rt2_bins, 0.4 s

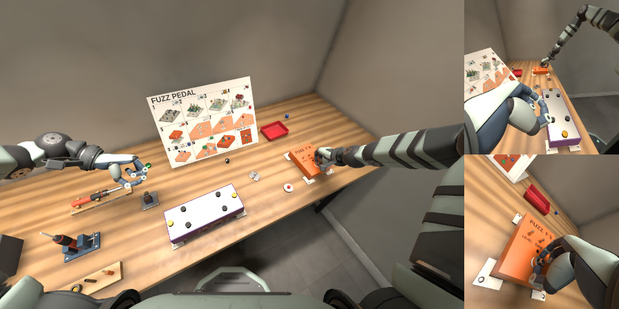R 551 -355 47, 0 -1 -100, 100 9 0, 9, tips 13 25 91, 15 54 93, 5 38 60, -8 35 54. L 356 242 232, -56 -51 -66, -66 75 -1, 0, tips 14 -34 90, 16 -42 92, 5 -37 56, -8 -35 50. Base. Head 0 52. Camera 129 0 646, 62 0 -78, 0 -100 0

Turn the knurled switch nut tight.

0 128 128 128 128 128 128 212 128 121 129 126 135 129 128 128 128 128 128 128 128 128 128 128 128 128 255 128 128 128 128 128 128 128 128 128 128 128 128 128 128 128 128 128
